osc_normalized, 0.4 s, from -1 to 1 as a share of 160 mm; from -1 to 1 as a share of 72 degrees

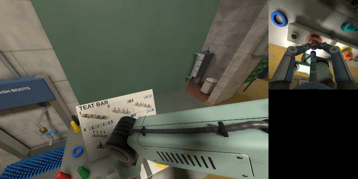R 182 156 109, 0 -1 -100, -16 -99 1, 17, tips 0 -14 147, 14 9 147, -16 9 146. Base. Camera 71 179 574, 77 -29 -56, -36 -93 0

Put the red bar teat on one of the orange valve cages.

[0.050, 0.143, 0.242, 0.000, 0.000, 0.028, 0.20, 0.000, -0.119, 0.001, 0.097, 0.055, 0.001, -0.081, 0.051, 0.000, 0.000, 0.000, 0.000]
